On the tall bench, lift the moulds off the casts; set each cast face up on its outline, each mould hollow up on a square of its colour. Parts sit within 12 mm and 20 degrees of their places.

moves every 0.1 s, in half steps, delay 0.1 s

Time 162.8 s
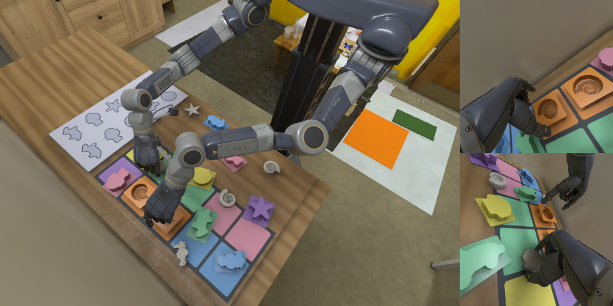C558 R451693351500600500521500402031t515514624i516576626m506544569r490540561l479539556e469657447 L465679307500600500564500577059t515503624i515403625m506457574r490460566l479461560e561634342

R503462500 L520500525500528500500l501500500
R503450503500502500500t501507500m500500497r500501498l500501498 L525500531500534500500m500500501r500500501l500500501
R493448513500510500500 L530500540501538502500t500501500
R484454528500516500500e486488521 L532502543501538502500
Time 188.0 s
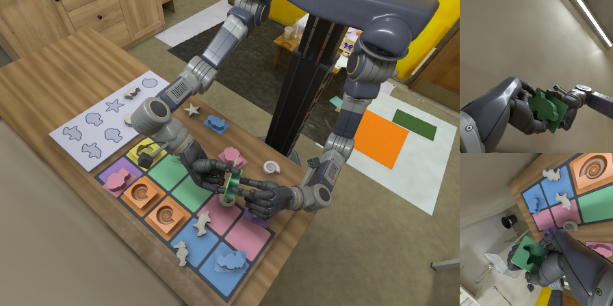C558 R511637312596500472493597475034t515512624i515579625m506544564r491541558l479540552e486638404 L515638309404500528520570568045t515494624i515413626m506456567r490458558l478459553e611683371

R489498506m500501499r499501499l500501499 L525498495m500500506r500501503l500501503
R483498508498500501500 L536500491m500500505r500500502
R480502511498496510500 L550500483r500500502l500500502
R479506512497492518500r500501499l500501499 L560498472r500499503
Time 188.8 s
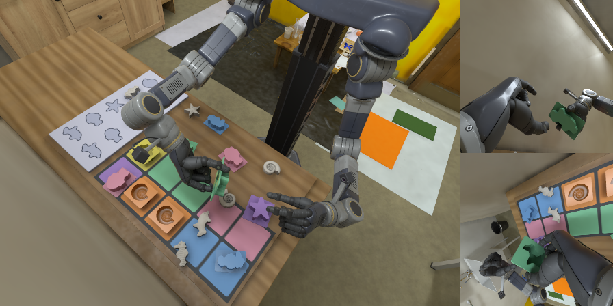C558 R503642315596522482473591469034t515512624i515579625m506545563r490542556l478542551e483633405 L537638297404500528520570568045t515494624i515412625m506457574r490459565l479461559e616682368

R483526517495484535500 L517498492r500501501
R483528517494484533500 L504498499
R483528517492484535500 L500498503
R483528517492484535500
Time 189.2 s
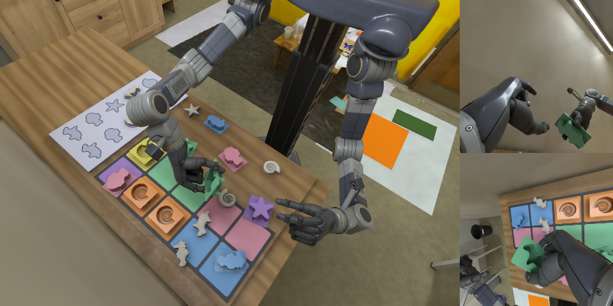C558 R499649318588546491454580460034t515512624i515579625m506545563r490542556l478542551e481633406 L539638295404500528520570568045t515494624i515412625m506457574r490460566l479460559e617681367

R485528517494486533500
R485528517495486535500
R484528515495484535500e487502513
R485528517494484533500
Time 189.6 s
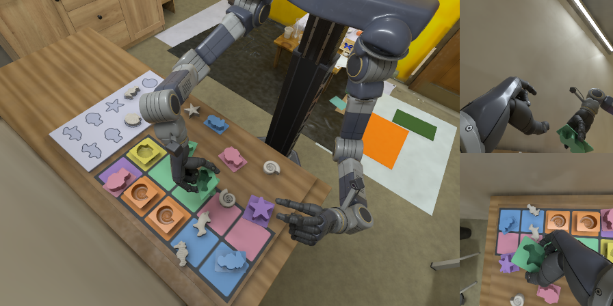C558 R495657321574568499441564451034t515512624i515579625m506545563r490542556l478542551e479635409 L539638295404500528520570568045t515494624i515412625m506457574r490460566l479460559e617681367

R485530517494484533500
R485530517494484533500
R487528516494486533500
R487530516494486533500
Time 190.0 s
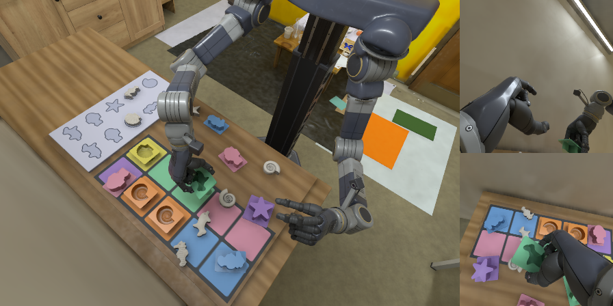C558 R490664325554584502433545441034t515512624i515579625m506545563r490542556l478542551e476638413 L539638295404500528520570568045t515494624i515412625m506457574r490460566l479460559e617681367

R487530519495484535500
R487530519493484536500
R488530517492484535500
R485532517494486533500
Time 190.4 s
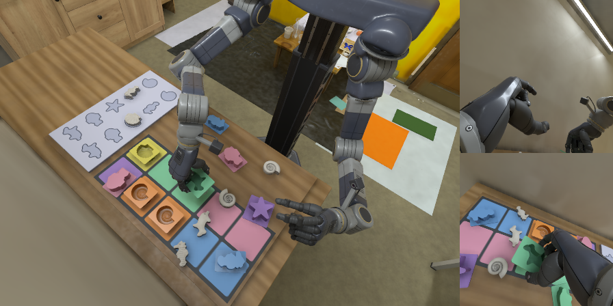C558 R487672328530596503431523431034t515512624i515579625m506545563r490542556l478542551e474643418 L539638295404500528520570568045t515494624i515412625m506457574r490460566l479460559e617681367

R488536517494486533500
R491540515494484533500e492516525
R493546511494486528500
R496548508496490521500
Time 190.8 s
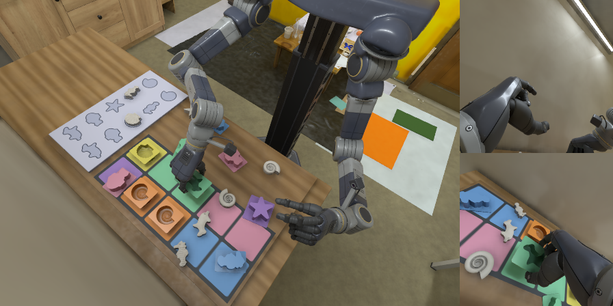C558 R483681330506600501436504423034t515512624i515579625m506545563r490542556l478542551e473647424 L539638295404500528520570568045t515494624i515412625m506457574r490460566l479460559e617681367

R499546506499496511500
R501542504
R500534503
R500524503
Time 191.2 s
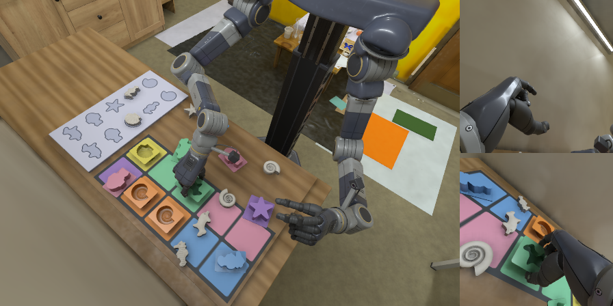C558 R483690331501600500438501422034t515512624i515579625m506545563r490542556l478542551e474651426 L539638295404500528520570568045t515494624i515412625m506457574r490460566l479460559e617681367

R501514502
R501508502
R500504503
R500500503
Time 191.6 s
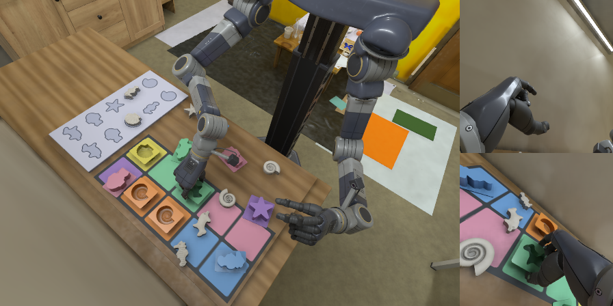C558 R483693331501600500438501422034t515512624i515579625m506545563r490542556l478542551e475653426 L539638295404500528520570568045t515494624i515412625m506457574r490460566l479460559e617681367

hold
hold
hold
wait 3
Rt500507500i500494500
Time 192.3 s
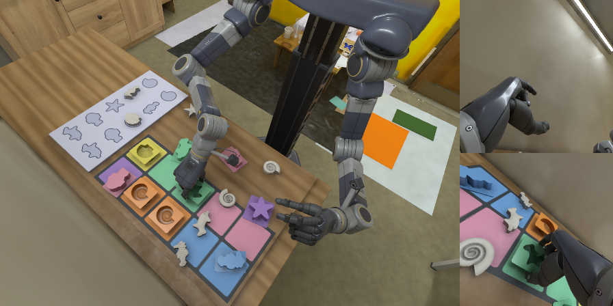C558 R483693331501600500437501422034t515512624i515579625m506545563r490542556l478542551e475653426 L539638295404500528520570568045t515494624i515412625m506457574r490460566l479460559e617681367

R501500502t499500500i500499500
Rt500499500i500501500
Rt500498500i500502500
Rt500497500i500503500
Rt500493500i500508500m500499503r500499502l500499501
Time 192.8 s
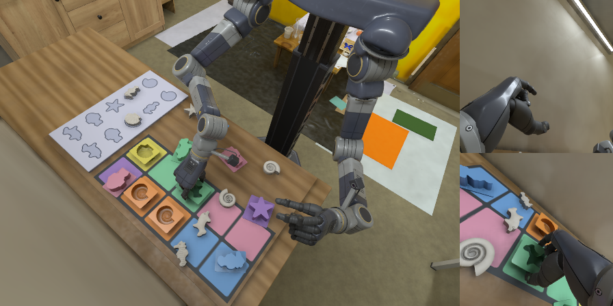C558 R483693331501600500438501422039t514509624i515582625m506545563r490542556l478542551e475653426 L539638295404500528520570568045t515494624i515412625m506457574r490460566l479460559e617681367

Rt500488500i500514500m500500506r500497503l501497503
Rt501491500i500511500m500499507r500499506l500499504
Rm500500506r500499504l500499503
R500498503m500500505r500500503l501499505
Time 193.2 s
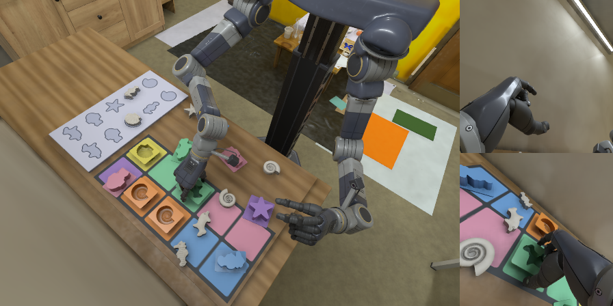C558 R483693331501600500437501422056t515498624i515595625m506544570r490540561l478540554e475653426 L539638295404500528520570568045t515494624i515412625m506457574r490460566l479460559e617681367

R500490503r500500502l501499504
R500480503m500500502r500500502l501500504
R500466503r500500502e489482493
R503456500r500500502l500500501e488474489
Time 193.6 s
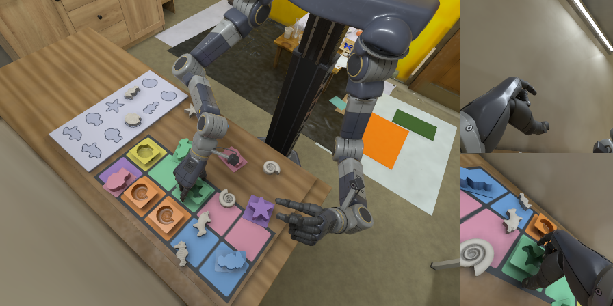C558 R483690331501600500438501422057t515498624i515595625m506544574r490540564l479539559e474651426 L539638295404500528520570568045t515494624i515412625m506457574r490460566l479460559e617681367

R517456496498502501500r500500502
R538462490498504501500t500504500i500495500
R560474485501506502500t500505500i500494500
R579486480500506500500t500505500i500494500
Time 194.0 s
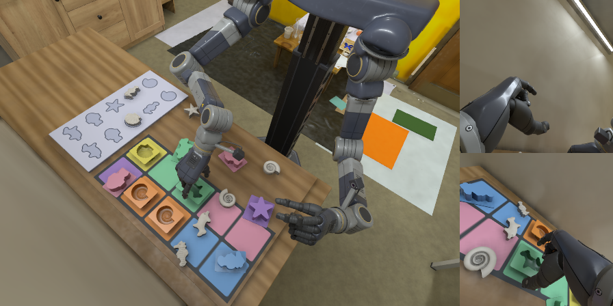C558 R488682329500600500436500423053t515500624i515593625m506544574r490540566l479539560e476647419 L539638295404500528520570568045t515494624i515412625m506457574r490460566l479460559e617681367

R586498476500508500500t500505500i500495500
R584504476500508500500t500501500i500498500e547490447
R567506481498506501500t500506500i500493500m500500499r500500499l500500499e538490459
R546504491498504501500t500503500i500499500m500500501r500501500l501500500
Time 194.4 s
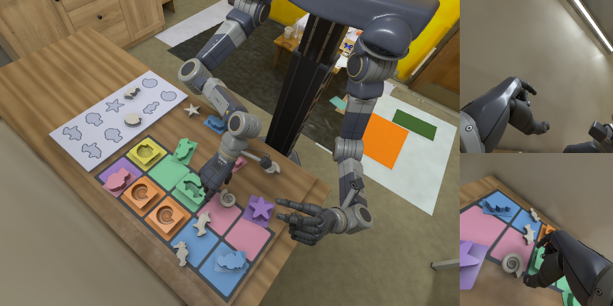C558 R507681323500600500432500427046t515505624i515587625m506544574r490540566l479539559e485645409 L539639295404500528520570568045t515494624i515412625m506457574r490460566l479460559e617681367

R523500497500504500500t500505500i500495500m499500500
Rt499500500i500502500m500500501r500500501l500500501
Rt500499500i500502500
hold
